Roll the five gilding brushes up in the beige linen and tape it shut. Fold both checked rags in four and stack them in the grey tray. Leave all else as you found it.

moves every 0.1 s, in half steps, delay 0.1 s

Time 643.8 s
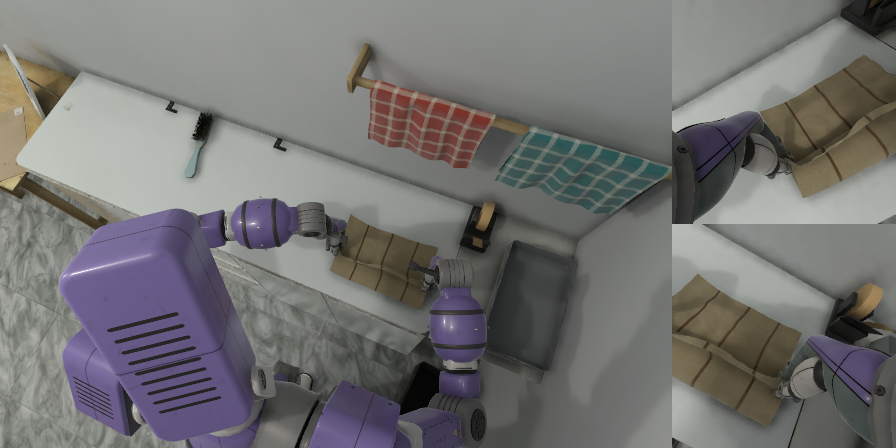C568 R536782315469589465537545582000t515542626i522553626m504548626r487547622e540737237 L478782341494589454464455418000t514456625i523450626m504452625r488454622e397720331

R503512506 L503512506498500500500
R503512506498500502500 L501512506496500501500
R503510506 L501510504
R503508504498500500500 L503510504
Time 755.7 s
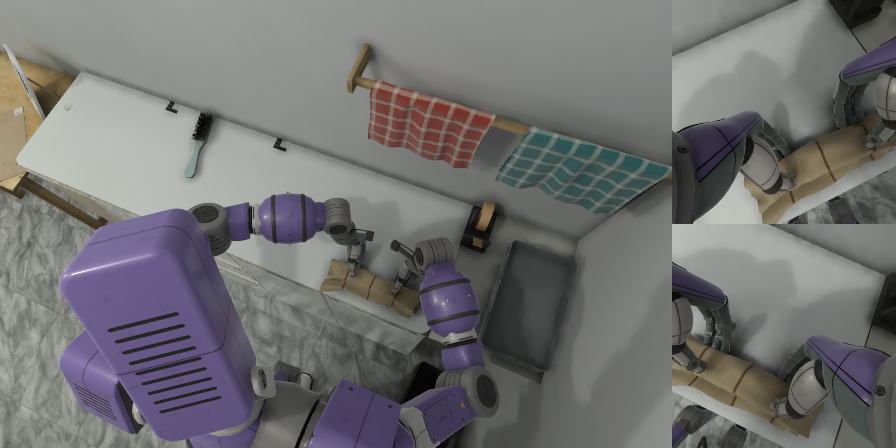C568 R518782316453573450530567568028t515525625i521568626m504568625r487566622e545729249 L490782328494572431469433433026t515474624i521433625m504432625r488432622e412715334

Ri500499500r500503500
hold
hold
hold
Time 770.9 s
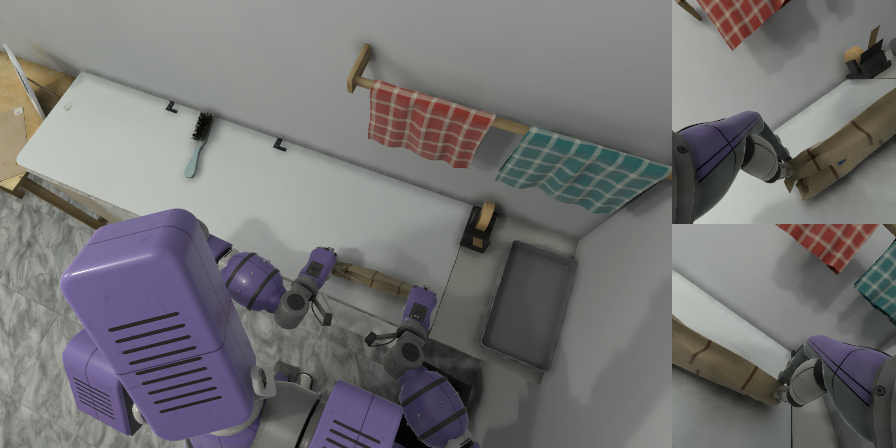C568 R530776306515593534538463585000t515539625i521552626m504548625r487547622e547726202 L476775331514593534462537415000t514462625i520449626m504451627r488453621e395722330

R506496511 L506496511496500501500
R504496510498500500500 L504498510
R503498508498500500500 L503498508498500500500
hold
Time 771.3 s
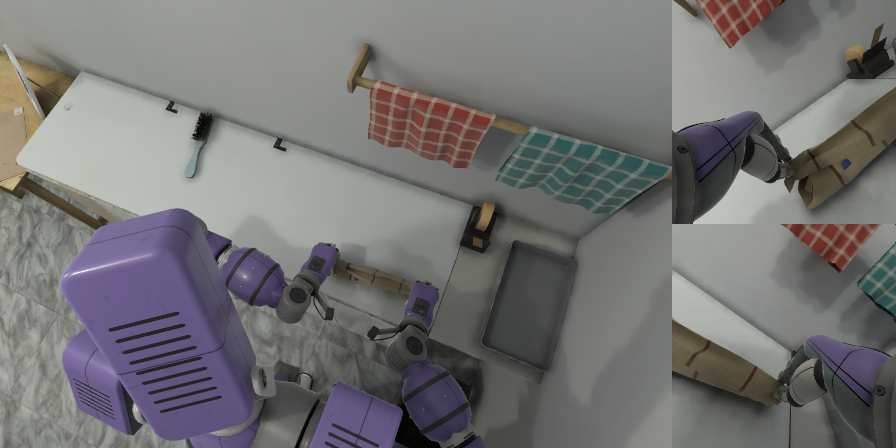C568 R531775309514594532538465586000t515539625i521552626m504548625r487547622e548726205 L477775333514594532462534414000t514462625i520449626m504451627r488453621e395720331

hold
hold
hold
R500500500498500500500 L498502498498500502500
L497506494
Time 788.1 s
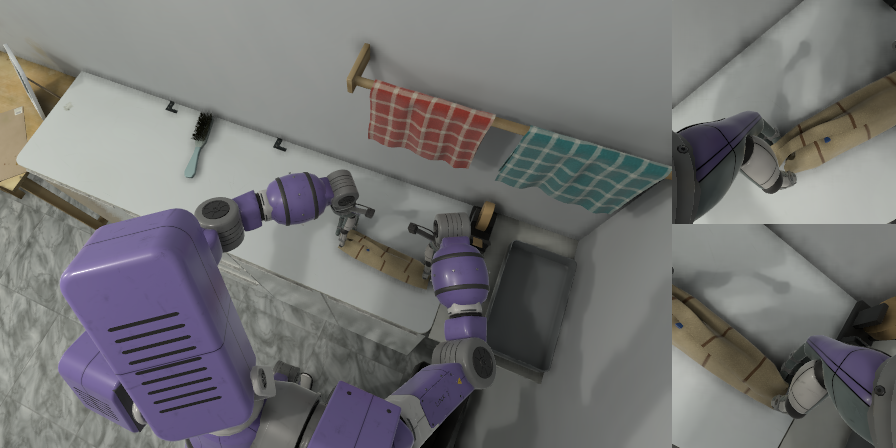C568 R538781324474576441531565569023t515528624i521566625m504565625r488566622e544724261 L484781348473576441470435430023t515472624i521434625m504434625r487435621e419710335

R500498500500500500500
L500500500
R500500500
L498500500502500498500
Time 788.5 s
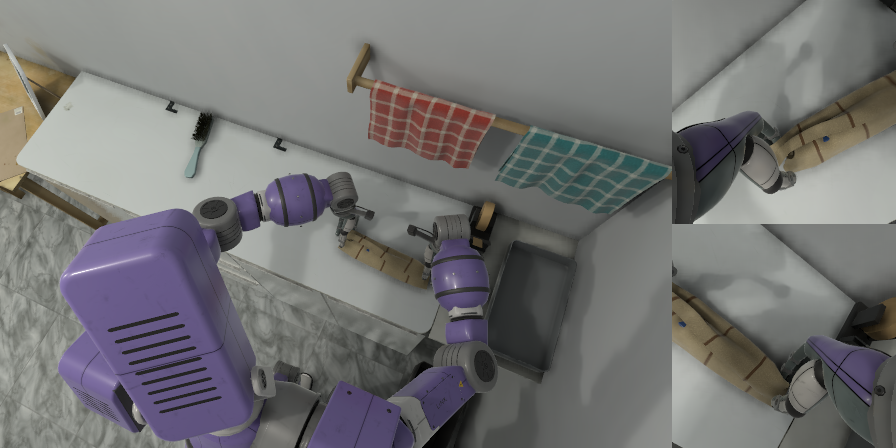C568 R538781324474576441531564570022t515528624i521565625m504565625r487566622e545724261 L483781348473576441469436430022t515472624i521434625m504434625r487435621e419710335

R506498497506500497500 L496496503506500497500
R510492496511500494500 L492492503509500494500
R511486494515500493500 L489484504515500491500e464488512
R510482490517500493500 L487482504517500491500e458486513
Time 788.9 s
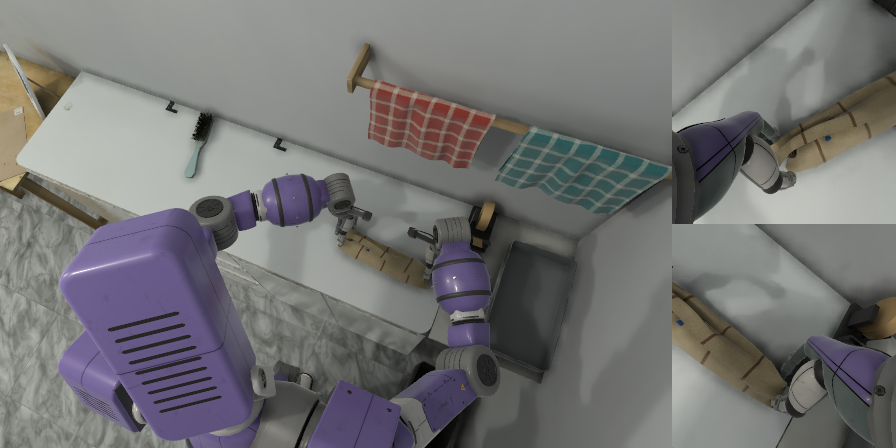C568 R539780324476580444532561573022t515528624i521565625m504566625r487566622e546724258 L483780349475579445468439427022t515472624i521434625m504434625r487434621e416710336

R510480490521500490500e526494453 L486480502521500490500
R510482490525502490500 L486480500523498490500
R509478492525502490500 L490476502525500490500
R507480493523500490500 L492480499525500490500
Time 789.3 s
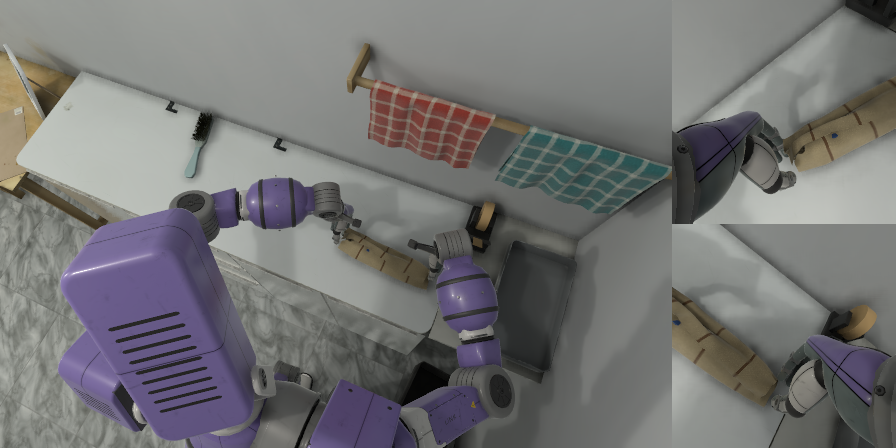C568 R542776322482590460537544582022t515528624i521565625m504566625r487566622e552723246 L480775350483590460464456418022t515472624i521434625m504434625r487434621e404707338

R505480493525500490500 L495480497524500488500
R505482491525500490500 L497482494523500490500
R503482491525500490500 L497482494523500490500
R503482491523500490500 L497482494523500490500
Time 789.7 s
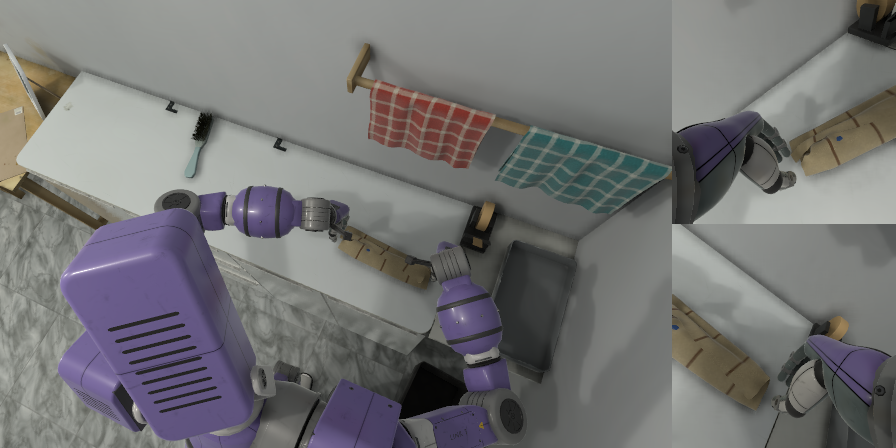C568 R543772321489596476540526588022t515528624i521565625m504566625r487566622e554722238 L479772350490596476461474412022t515472624i521434625m504434625r487434621e399707338

R501482492525500490500 L497482494525500490500
R501482492525500490500 L497482492525500490500
R501486494519500491500 L497486494519500491500e486498498
R501488496513500494500 L499490494513500494500
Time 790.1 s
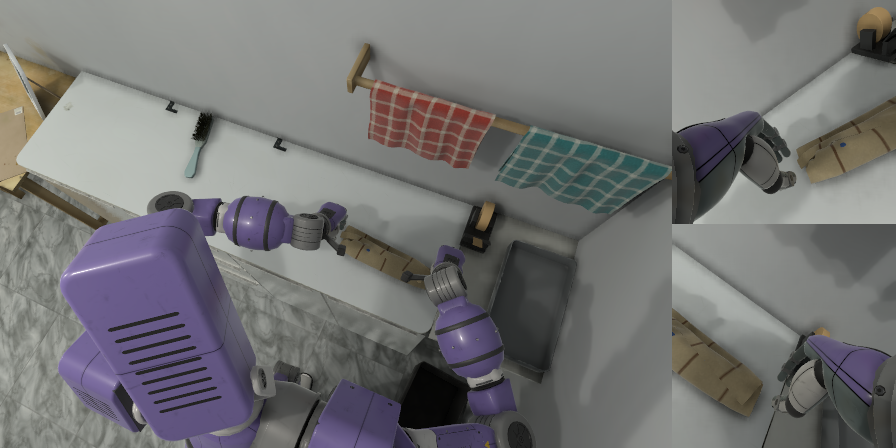C568 R544768320497600494541507591022t515528624i521565625m504566625r487566622e556721228 L479768349497600494460493409022t515472624i521434625m504434625r487434621e395707338

R500494498 L500494498508500497500
R500500498502500500500
R500500500
hold
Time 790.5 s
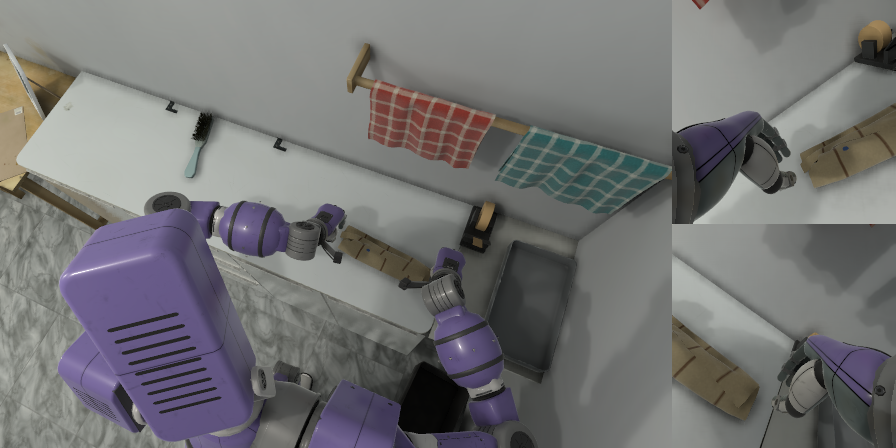C568 R544766320500600500541500591022t515528624i521565625m504566625r487566622e556720225 L478766349501600500460501409022t515472624i521434625m504434625r487434621e393707338

Rt500498500i500502500m500502500r500502500 Lt500502500i500498500m500498500r500498500
R504496497504500497500 L502504502
R509488494510500496500 L505508503
R517482493517500493500 L505514505
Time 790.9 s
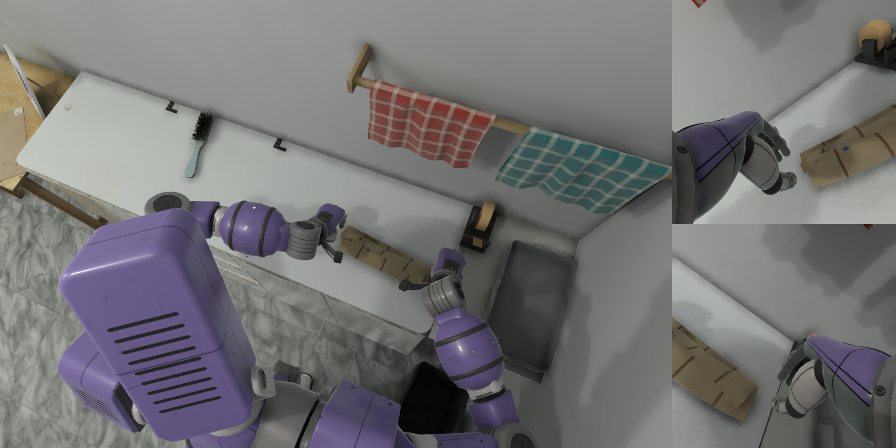C568 R545765320502600504541496591025t515527624i521567625m504567625r487568622e557719223 L479767349501600500460500409026t515473624i521433625m504433625r487433621e394708337

R521478492521500490500 L505518505
R521478492523500490500 L505520507
R523478494525500490500 L508520509
R526480496525500490500 L507522507498500502500
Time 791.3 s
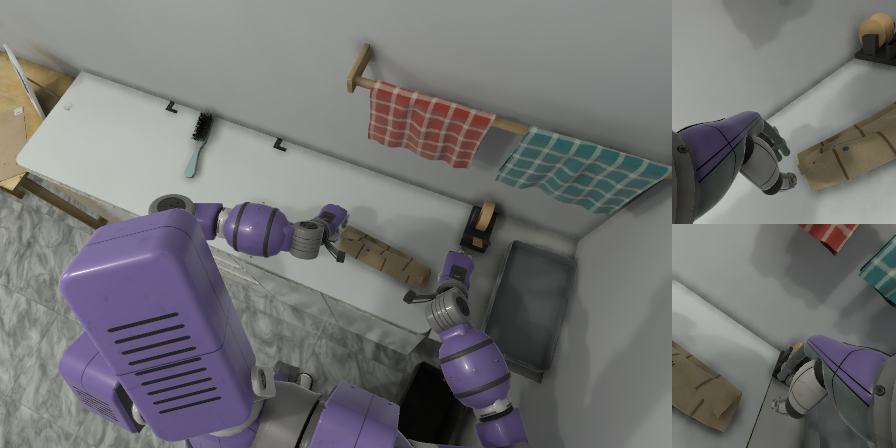C568 R549761319508598518540480589026t515526624i521567625m504567625r487568622e558716217 L480771351501600500460500409026t515473624i521432625m504432625r487433621e395709337

R524480500523500490500 L505522507
R525480502523500490500 L505522507
R525482504521500490500 L505522507
R525484506521500490500e497498482 L505522507
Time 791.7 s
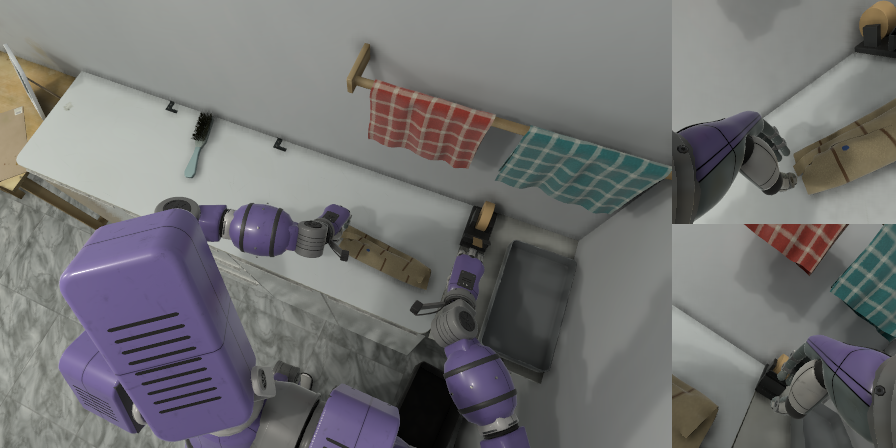C568 R556755320516592537537460584026t515526624i521567625m504567625r487568622e558713208 L481776353499600499460499409026t515473624i521432625m504432625r487433621e397712336

R526486510523500490500 L505522505e508504499
R523492514523500490500 L505522503
R521498517521500490500 L505522503
R520504521517500491500 L500528502
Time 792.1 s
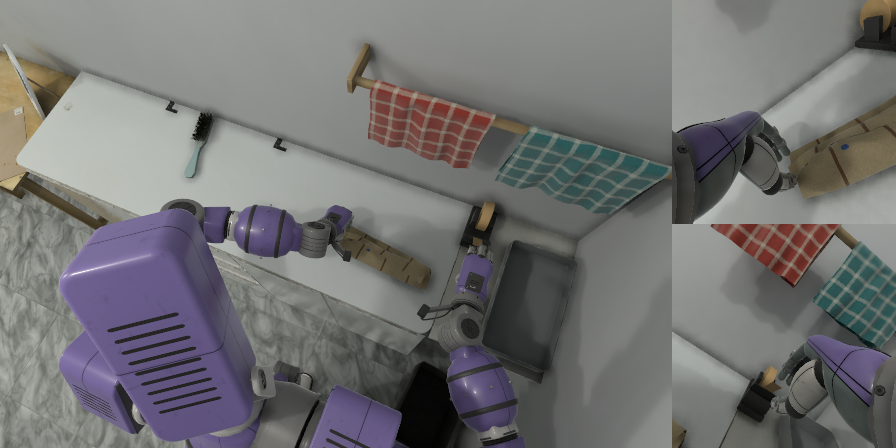C568 R561753323522583551533444576026t515526624i521567625m504567625r487568622e554717206 L482781354499600499460499409026t515474624i521432625m504432625r487433621e399713335

R518504523515500493500 L500524502
R516502522511500496500 L502520500
R511504514508500497500 L502514500
R505502507 L500506500
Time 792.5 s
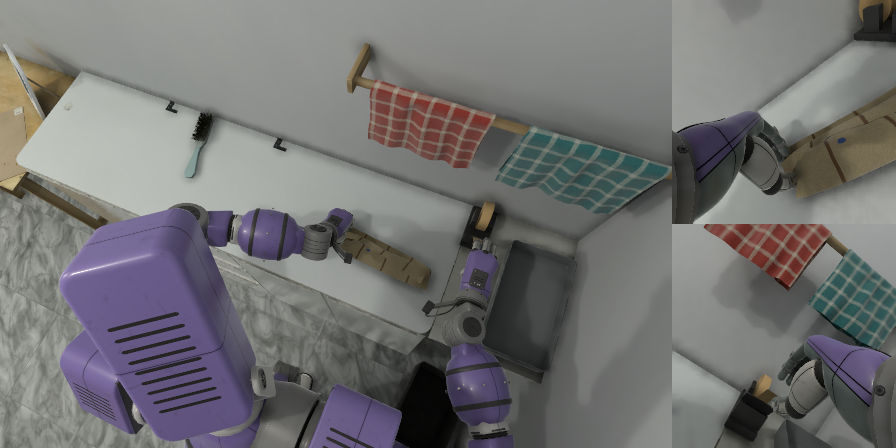C568 R565754328525577558531437571026t515526624i521567625m504567625r487568622e550724208 L483786354499600499460499409026t515474624i521432625m504432625r487433621e400715334

hold
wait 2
Lt500495500i500504500m500505500r500504500
hold
Lm500505500r500504500
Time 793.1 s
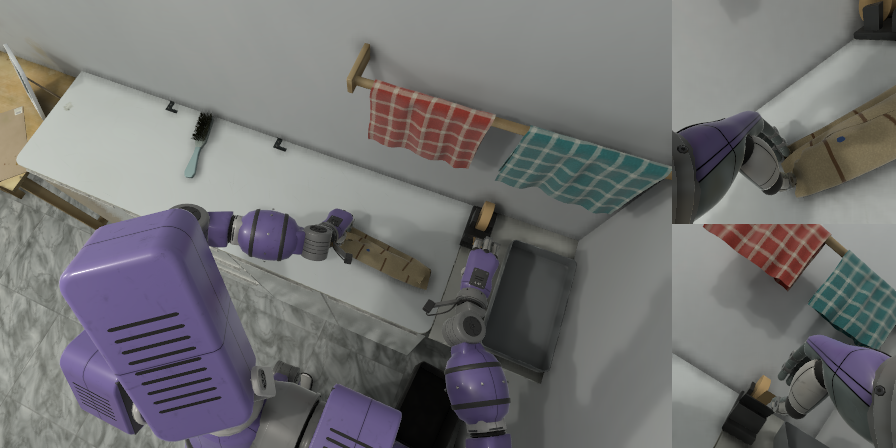C568 R565754328526577558531436571026t515526624i521567625m504567625r487568622e550724208 L483786354500600499460499409022t515471624i521434625m504435625r487434621e400716334

L500502500t500496500i500504500m500505500r500504500
Lt500496500m500505500r500504500
L500500500i500504500m500505500r500504500
Lt500496500i500504500m500506500r500504500
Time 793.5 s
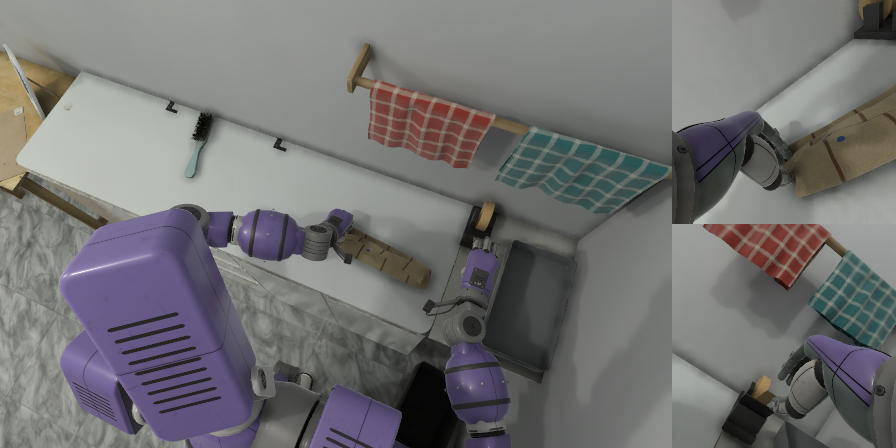C568 R565754328526577558531436571026t515526624i521567625m504567625r487568622e550724208 L483786354500600499460499409011t515466624i521439625m504441626r487440621e400716334

Lt500496500i500504500m500506500r500504500
Lt500496500i500504500m500506499r500505500
Lt500496500i500504500m500506499r500505500
Lt500496500i500504500m500505500r501505500
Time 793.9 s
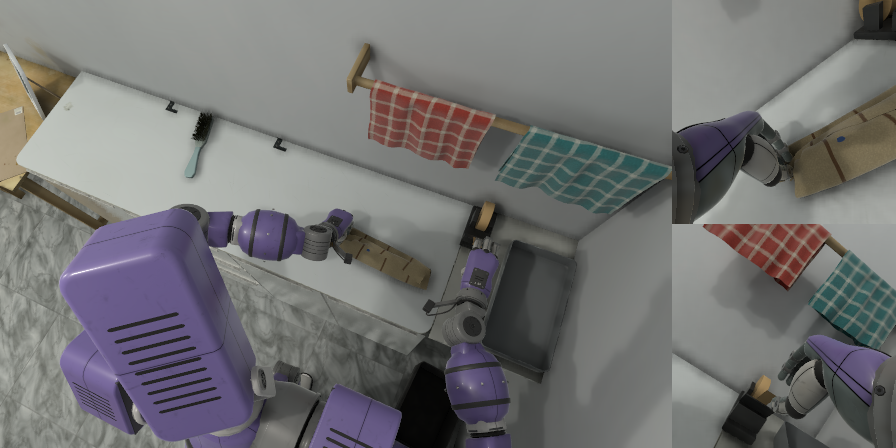C568 R565754328526577558531436571026t515526624i521567625m504567625r487568622e550724208 L483786354500600499460499409001t515462624i521444625m504448625r487445621e400716334

Lt500496500i500505500m500504500r501505500
Lt500495500i500505500r500505500
Lt500495500i500505500r500504500
Lt500494500i500506499
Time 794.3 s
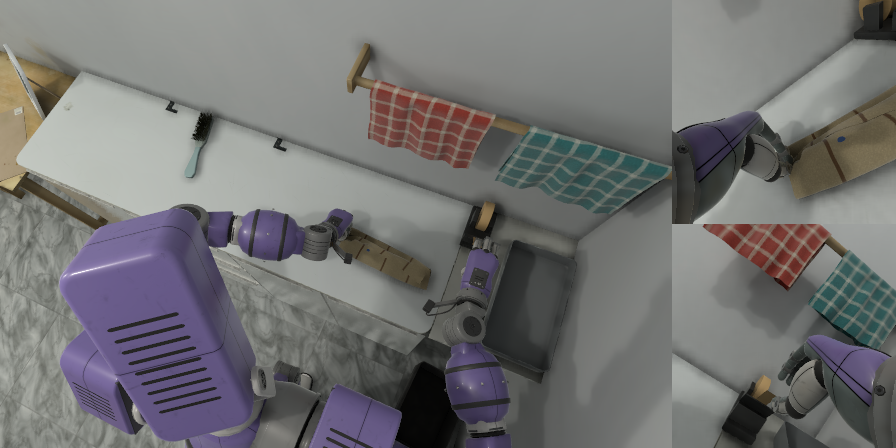C568 R565754328526577558531436571026t515526624i521567625m504567625r487568622e550724208 L483786354500600499460499409000t515459625i521447626m504452625r488450622e400716334

Lt500495498i499504498m500502499
Lt501489496i499507498m501504499
Lt502482494i498511496m501505498
Lt502481494i499512496m501506498
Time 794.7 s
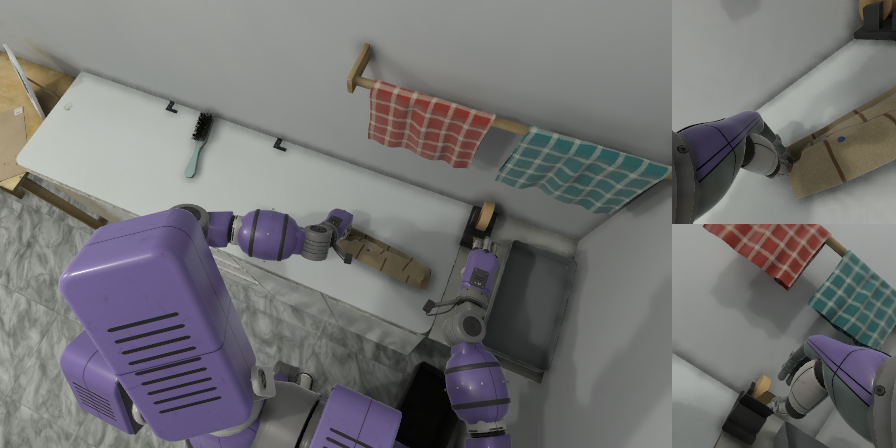C568 R565754328526577558531436571026t515526624i521567625m504567625r487568622e550724208 L483786354500600499460499409000t515457625i521449626m504452626r488453621e400716334

Lm500505497
hold
hold
Li498512495
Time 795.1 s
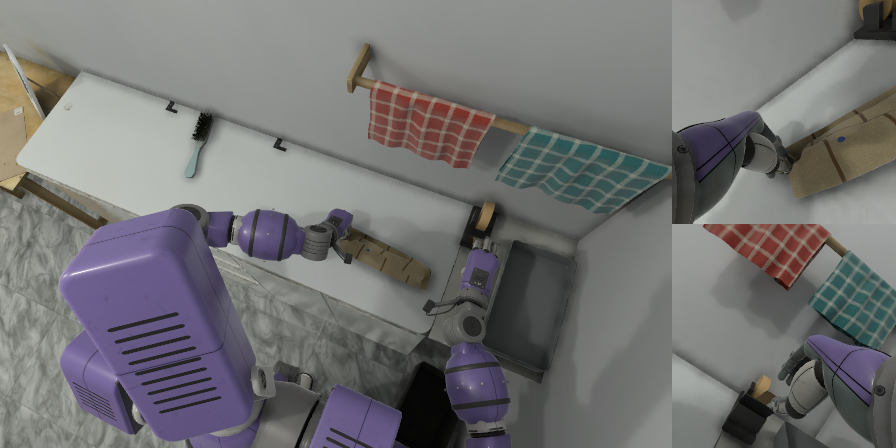C568 R565754328526577558531436571026t515526624i521567625m504567625r487568622e550724208 L483786354500600499460499409000t515456625i522449626m503453626r488453621e400716334

L500502500
hold
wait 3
L500496500502500498500
L500492498504502497500
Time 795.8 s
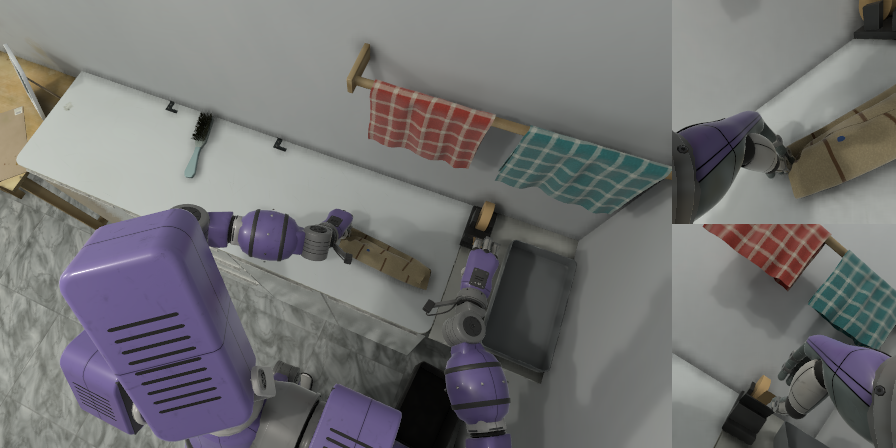C568 R565754328526577558531436571026t515526624i521567625m504567625r487568622e550724208 L483786354500600500460499409000t515455625i524450626m503453625r488453621e400716334

L498486498506500497500
L498484498508500497500
L497484496508500497500
L497484492508500497500
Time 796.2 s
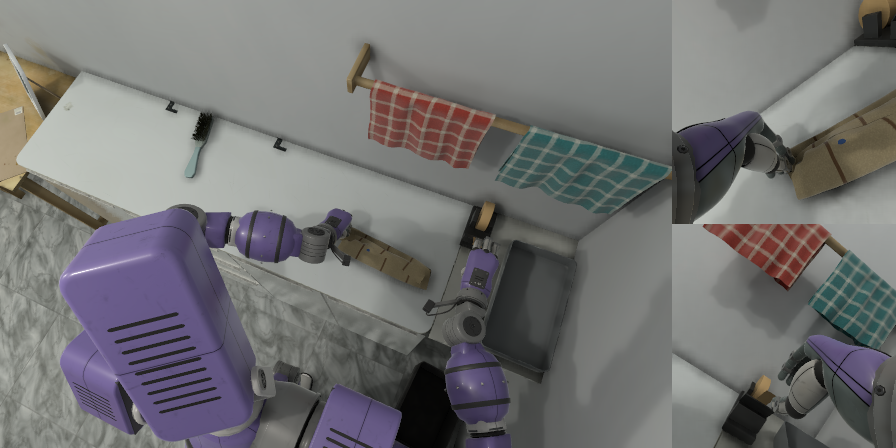C568 R565754328526577558531436571026t515526624i521567625m504567625r487568622e550724208 L482783353502600504459505409000t515455625i524450626m503453625r488453621e398716334

L496484490510500496500e492496503
L494486489510500496500t500502500i497500500m501496500r500496500
R500500502 L492490487511500496500
L489498486511500496500t500501499r500497500
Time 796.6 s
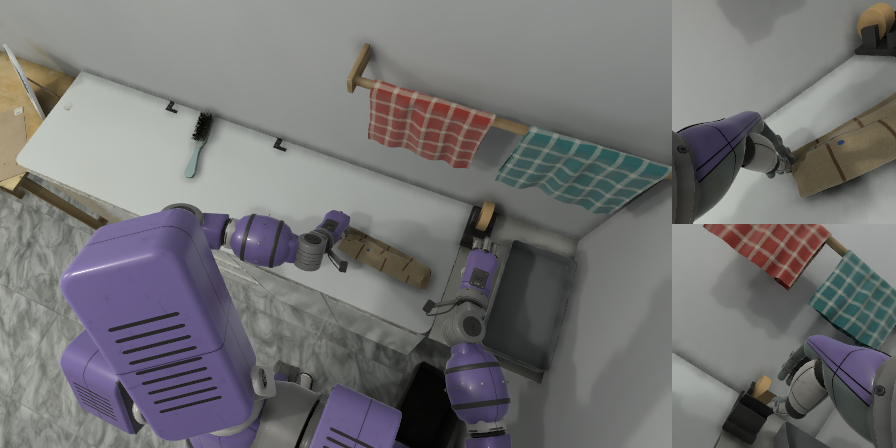C568 R565754328526577558531436571026t515526624i521567625m504567625r487568622e550724208 L482780352505599510459511409000t515456625i523449626m503452625r488452621e396715334

L491500483513500494500t500499499
L493500481513500494500t501497499i500503499
L493502485510500496500t501496499m500501500
L494502491506500497500
